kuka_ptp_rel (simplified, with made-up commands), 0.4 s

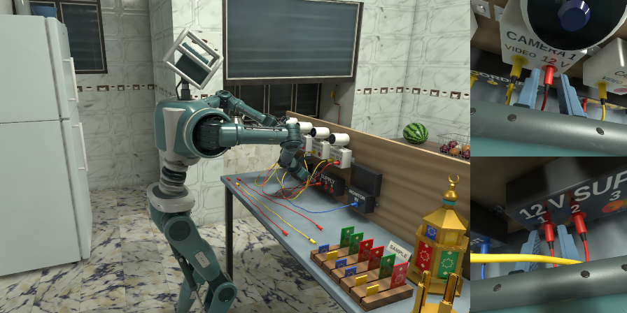R joints 87 10 -125 76 26 -48 -60, 648 -42 80, 80 6 -59, -5 -98 -18, 27. L joints 101 27 -116 91 41 -46 -84, 655 86 224, 79 -15 -59, -6 -98 16, 27. Torso joints 428. Base. Camera -339 -1305 663, 39 87 -29, 91 -41 0

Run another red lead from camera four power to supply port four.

R: PTP_REL {A1 6.14, A2 5.07, A3 0.51, A4 22.29, A5 -1.13, A6 -14.13, A7 5.51}
L: PTP_REL {A1 5.02, A2 5.82, A3 -0.02, A4 17.23, A5 -2.04, A6 -12.21, A7 7.96}
